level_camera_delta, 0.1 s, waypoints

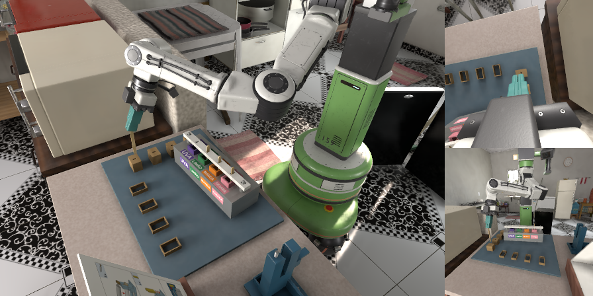R -249 550 714, -36 90 -23, -53 0 85, 1. Base. Camera 724, 2 66 75, 100 -3 0

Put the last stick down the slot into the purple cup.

R590460510500500500502 B500500500
